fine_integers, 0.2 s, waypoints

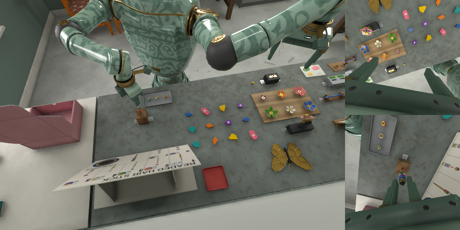R 469 90 181, -1 0 -100, 42 91 0, 21. L 175 580 308, 0 0 -100, 0 -100 0, 110. Base. Camera 749 422 756, -42 -24 -87, -42 91 -5
46877,8962,18097,-6801,-30595,7,2121,17480,57982,30822,31410,3,-18,11000,0,0,0

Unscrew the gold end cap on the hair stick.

46861,8910,18143,-14365,-27853,-16,2121,17467,57964,30825,31414,2,-8,11000,3,5,1
